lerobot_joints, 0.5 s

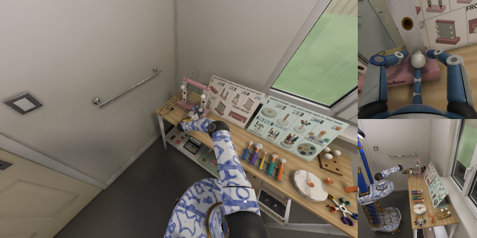R joints -18 85 37 68 35 -82 90, 720 279 92, 95 -27 -14, -29 -64 -71, 48, tips 0 -31 146, 27 15 146, -30 18 146. Torso joints 563. Base. Head 22 50. Camera 12 180 803, 60 24 -77, 38 -93 0
{"j1.pos": -18.4, "j2.pos": 85.2, "j3.pos": 37.3, "j4.pos": 68.5, "j5.pos": 35.2, "j6.pos": -82.2, "j7.pos": 90.4, "grip.pos": 34, "thumb_x.pos": 0.0, "thumb_y.pos": -30.9, "thumb_z.pos": 146.2, "index_x.pos": 27.0, "index_y.pos": 14.8, "index_z.pos": 146.0, "middle_x.pos": -29.5, "middle_y.pos": 17.8, "middle_z.pos": 146.3, "t1.pos": 563.3, "forward.pos": 0.0, "left.pos": 0.0, "turn_left.pos": 0.0, "pan.pos": 22.0, "tilt.pos": 49.9}

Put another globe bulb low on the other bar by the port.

{"j1.pos": -19.0, "j2.pos": 77.2, "j3.pos": 36.2, "j4.pos": 86.5, "j5.pos": 40.0, "j6.pos": -91.6, "j7.pos": 82.6, "grip.pos": 32, "thumb_x.pos": 0.0, "thumb_y.pos": -31.1, "thumb_z.pos": 146.2, "index_x.pos": 27.0, "index_y.pos": 15.0, "index_z.pos": 145.9, "middle_x.pos": -27.3, "middle_y.pos": 15.7, "middle_z.pos": 146.3, "t1.pos": 563.4, "forward.pos": 0.0, "left.pos": 0.1, "turn_left.pos": 0.0, "pan.pos": 22.1, "tilt.pos": 49.9}
